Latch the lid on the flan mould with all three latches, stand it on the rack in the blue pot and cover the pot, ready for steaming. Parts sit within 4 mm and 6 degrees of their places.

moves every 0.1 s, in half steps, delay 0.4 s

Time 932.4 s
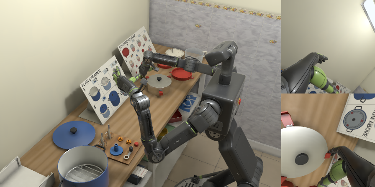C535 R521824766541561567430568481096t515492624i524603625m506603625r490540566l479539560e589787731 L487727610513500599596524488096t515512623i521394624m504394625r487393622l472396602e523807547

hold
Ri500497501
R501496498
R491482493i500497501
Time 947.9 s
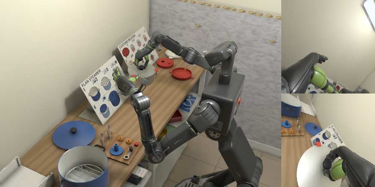C535 R505776706500600499402500478017t515528624i523563625m506556625r490543556l478542551e587772732 L486727609512500599596525488096t515512623i521394624m504394625r487393622l472396602e523807546

hold
B500500501
B500501502
B500502502
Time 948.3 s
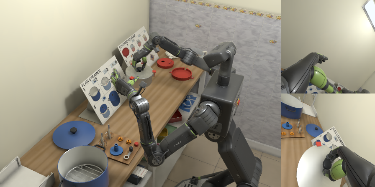C535 R502776702500600500403500477017t515528624i523563625m506556625r490543556l478542551e583772730 L485727604511500599596524490096t515512623i521394624m504394625r487393622l472396602e523807543

B500502502
B501503503
B501503503
B501503503
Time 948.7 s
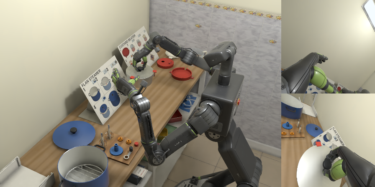C535 R502776703500600499403500477017t515528624i523563625m506556625r490543556l478542551e583772730 L485727605510500599596525490096t515512623i521394624m504394625r487393622l472396602e523807543

B500503504
B500504504
B500504504
B501504505
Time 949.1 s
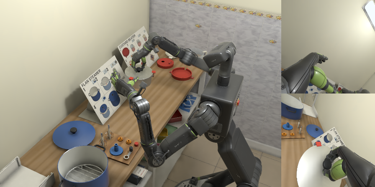C535 R501776700500600499403500476017t515528624i523563625m506556625r490543556l478542551e581772729 L484727602509500600597524491096t515512623i521394624m504394625r487393622l472396602e523807541

B501504505
B501505505
B501505505
B501505506
